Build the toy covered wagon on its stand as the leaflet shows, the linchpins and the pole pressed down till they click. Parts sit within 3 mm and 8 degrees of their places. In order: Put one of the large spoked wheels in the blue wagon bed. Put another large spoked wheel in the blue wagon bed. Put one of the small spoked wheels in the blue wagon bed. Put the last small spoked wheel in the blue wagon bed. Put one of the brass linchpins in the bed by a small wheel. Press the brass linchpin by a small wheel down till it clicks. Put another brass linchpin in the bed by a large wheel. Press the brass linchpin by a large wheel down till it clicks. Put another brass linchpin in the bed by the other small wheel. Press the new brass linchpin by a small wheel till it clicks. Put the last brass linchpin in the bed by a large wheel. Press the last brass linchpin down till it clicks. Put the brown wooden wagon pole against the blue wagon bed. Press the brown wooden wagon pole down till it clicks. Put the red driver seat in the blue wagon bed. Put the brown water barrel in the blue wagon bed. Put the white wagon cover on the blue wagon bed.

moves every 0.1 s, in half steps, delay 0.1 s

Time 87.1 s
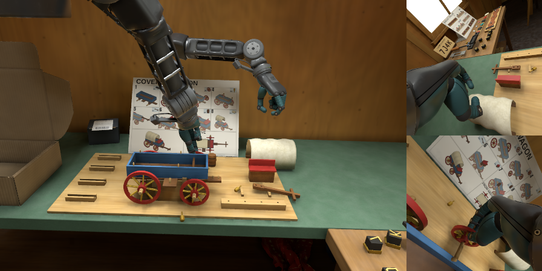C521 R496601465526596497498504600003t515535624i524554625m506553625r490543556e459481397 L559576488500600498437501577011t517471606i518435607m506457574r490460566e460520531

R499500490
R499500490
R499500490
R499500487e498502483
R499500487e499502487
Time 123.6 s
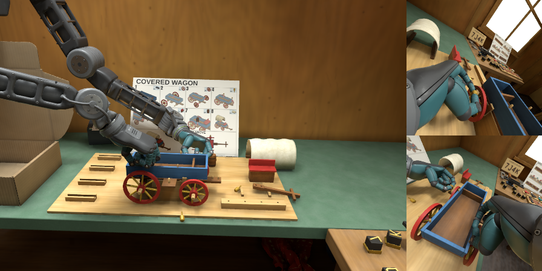C521 R465596426499598520600501498000t516541604i520551606m507544565r490542558e362516385 L500605455499538408400498501001t518465606i518443608m507455563r490457556e402540508

Rt503511494i502489493m500500498r500501499
Rr500501498 L500500500499500498500
Rt504512494r500501498
Ri503489493 L497502500
Rm500501499 L498504501
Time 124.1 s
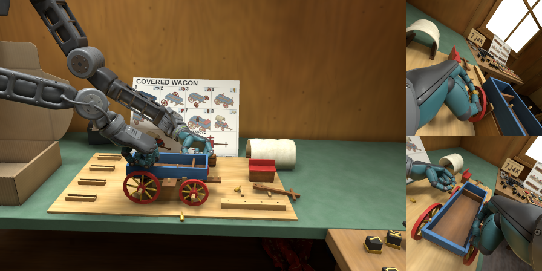C521 R465596426500598520600501498000t516541604i519550607m507544564r490543556e362516385 L500605455499538407400499501001t518465606i518443608m507455563r490457556e402540508

Ri503488493 L498506501
Ri503488492 L501506502
Rt504513493 L500508500
L498512501
L498510501
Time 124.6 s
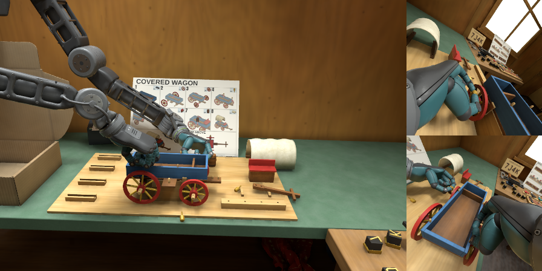C521 R465596426500598520600501498000t516541605i519550607m507545563r490543556e362516385 L501606455499537407400499501001t518465606i519443608m507455563r490457556e404539507

Lt500493497
Lt500492497i502509495
Lt500490496i502510494
Lt500489495i502511493
L496504501500500500500t500487494i502513492
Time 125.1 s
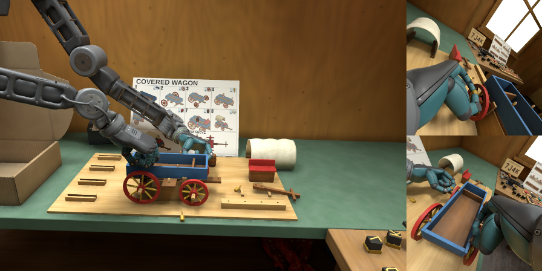C521 R465596426500598520600501498000t516541605i519550607m507545563r490543556e362516385 L501607455499537407400499501001t518465606i518443608m507455563r490457556e405538507

Lt500486493i503514491
hold
R498504501 L498504501500500497500
Lt500489494i502512492m500499499
Lt500493497i501509495r500499499
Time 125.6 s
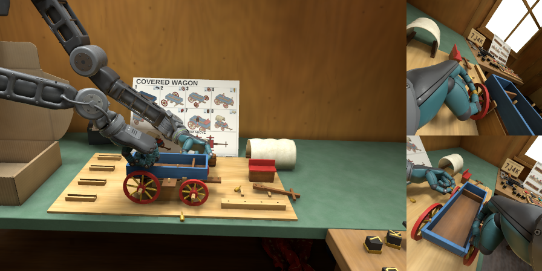C521 R465596426500598520600501498000t516541605i519550607m507545563r490543556e362516385 L500607455500537407400500501001t518465607i518443608m507455563r490457556e405538507

L498500501t500495498i502507496
hold
L497500500499500498500
hold
hold
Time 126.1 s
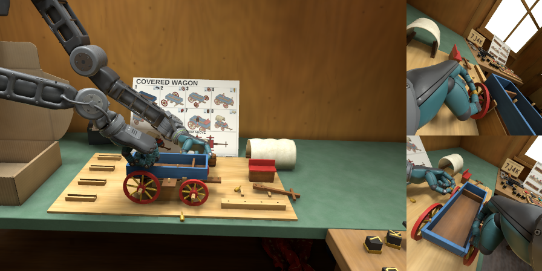C521 R465596426500598520600501498000t516541605i519550607m507545563r490543556e362516385 L500607455500537407400501500001t518465607i520443608m507455562r490456555e405538506

hold
L500500500499500498500
hold
hold
L498500501500500497500
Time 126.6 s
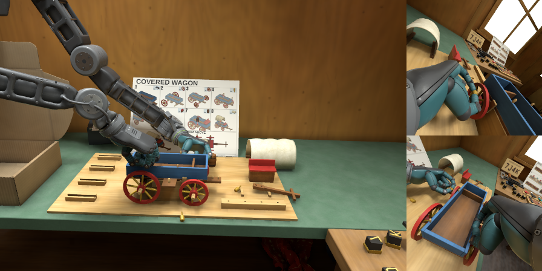C521 R465596426500598520600501498000t516541605i519550607m507545563r490543556e362516385 L500607455500536407400502500001t517465607i520443608m507455562r490456555e406538506

L498504501
L498506501
L498508501
Lt500493497i500508495
Lt501491496i501509494
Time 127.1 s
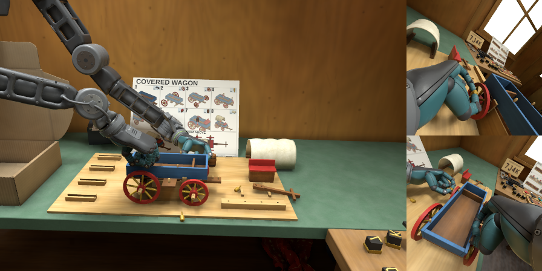C521 R465596426500598520600501498000t516541605i519550607m507545563r490543556e362516385 L500608455501536407400503500001t518465607i519443608m507455562r490456555e407537506

Lt500490495i501510493
Lt501488494i503512492
Lt500494498i501506497
Lt500501500i501500500
Lt500502500i500498500
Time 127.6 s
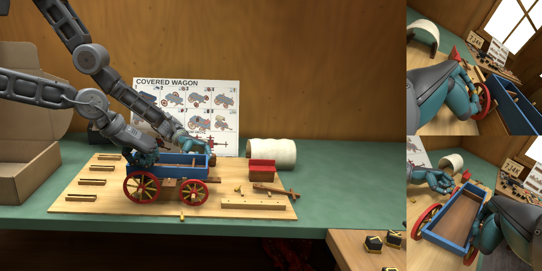C521 R465596426500598520600501498000t516541605i519550607m507545563r490543556e362516385 L500608455501536407400503500001t518465607i519443608m507455562r490456555e407537506

Lt500505500i500496500
Lt500504501i499496500
Lt500502500
Li500498500m500500501r500500501
Li500498500m500501505r500502505
L500496500t499500500m500502507r500503506
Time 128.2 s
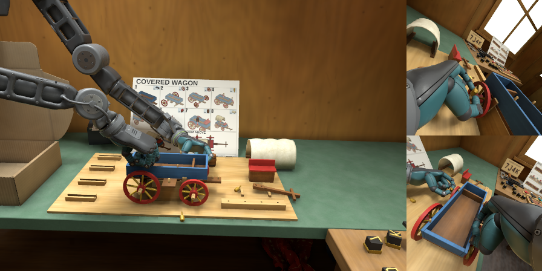C521 R465596426500598520600501498000t516541605i519550607m507545563r490543556e362516385 L500608455501536407400503500008t518469607i518438608m507455563r490456556e407537506

L500492500i499499500m500502507r500503506
L500488500m500501507r500501505
L502480499r500501505
L502482496m500500502
L500490497m500499502r500500502
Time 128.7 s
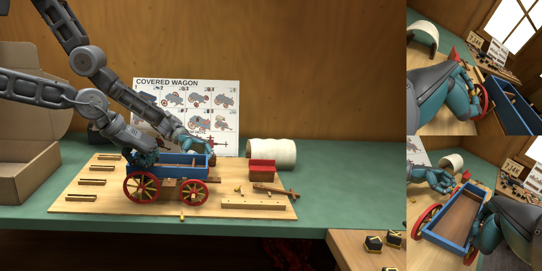C521 R465596426500598520600501498000t516541605i519550607m507545563r490543556e362516385 L500605454501536407400503501007t518469607i518437608m507457573r490460565e403539506

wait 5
L500500500
hold
hold
hold
Rt503511494i502490493 Lt500495500i501505500
Rt503510495i502491494
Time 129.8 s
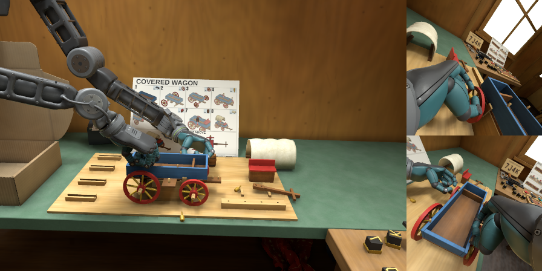C521 R465596426500598520600501498000t516541605i519550607m507545563r490543556e362516385 L500604454501536407400503501008t517469607i518437608m507456574r490460566e402539506

Rt503509496 Li501505500
Rt503508496i502492495 L500500500i500505500
Li500505500
Ri502493495 Lt500503500i500505500
Rt503507497 L498500501t500504500i501505500
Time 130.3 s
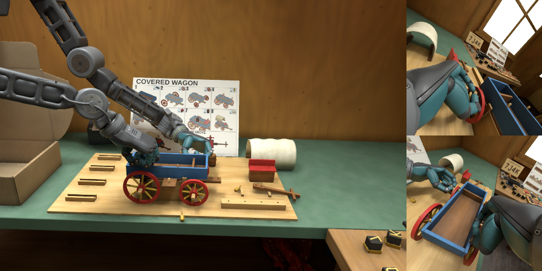C521 R465596426500598520600501498000t516541605i519550607m507545563r490543556e362516385 L501604454501536407400503501000t517464607i519445608m507456574r490460566e402539506

Lt500499499i500502499m500500499
Ri502493496 Lt500496500i500502500m499500500
hold
R498504501498500501500 Lt500496500i500501500
R497506503 Lt500495500
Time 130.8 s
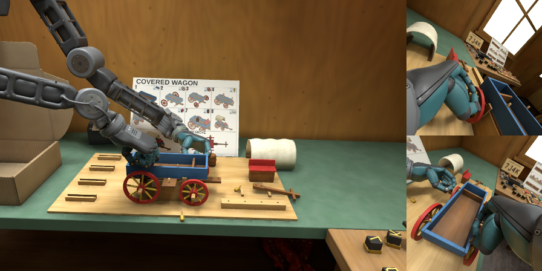C521 R465595426500598520600501498000t516541605i519550607m507545563r490543556e362516386 L500604454501536407400503501000t517463607i519448608m506456574r490460566e402539506

R497508503 L500502500
L500506500t500495500
L498508501t500498498i500503498m500500499r500500499
R495510504 L498512501t500497497i501505497m500500497r500500498
L496514501t500494496i501507496r500500497
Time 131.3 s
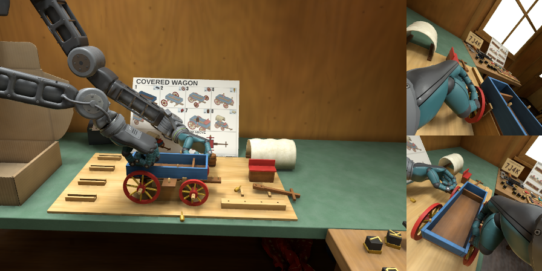C521 R465596426499598519600501499000t516541605i519550607m507545563r490543556e362516386 L501605454501536407400503500000t518460607i519448608m506456574r490460565e404538506

L494512502t500493496i502508496m500500497r500500497
R494510502i501494496 L493512504m500500497r500500497
L491514505m500500497r500500497
L494512505m500500497r500500497
L495512507t499492496m500500497r500499497
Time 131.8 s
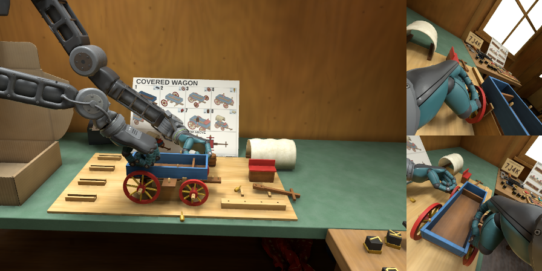C521 R465596426500598519600501498000t516541605i523549607m507545563r490543556e362516386 L501606453501536407400504500000t520460606i519450607m506456569r490460561e405538506

Ri498495497 L495514504m500500497r500499497
L494514502m500500497r500499497
Lm500500497r500499498
R494508505 L490512504m500500497
Lm500499498r500499499
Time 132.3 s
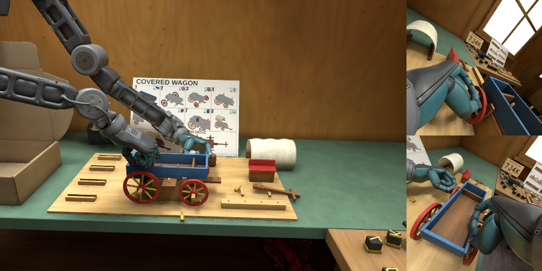C521 R465596426499598520600501498000t516541605i523549607m507545563r490543556e362516386 L501606453501536407400504500000t520461606i520451607m506456564r490458557e406537505

Lr500499499
L491514505
hold
hold
hold
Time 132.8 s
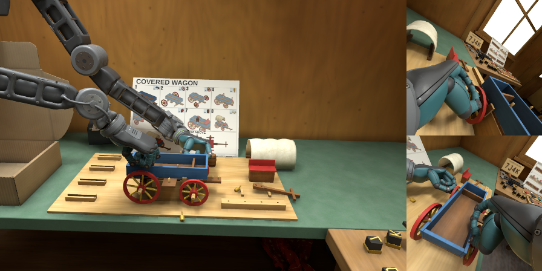C521 R465596426499598520600501498000t516541605i523549607m507545563r490543556e362516386 L501606453501536407400504500000t520461606i520451607m506455563r490457556e406537505

hold
R492508507500502503500 L488514505
R491510508
L487514506
hold
R492512507 L486516505
hold
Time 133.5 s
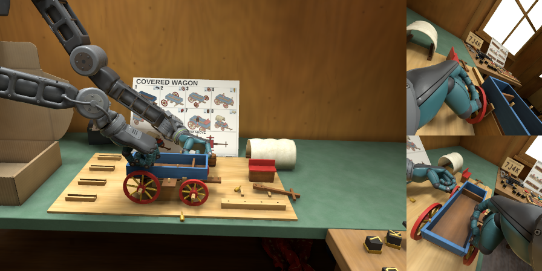C521 R465596426499598519600502498000t516541605i523549607m507545563r490543556e362516386 L501606453501536407400504500000t520461606i520451607m506455563r490457556e405538506

L487514506
L487514506
hold
R492510507 L493508504
hold
hold
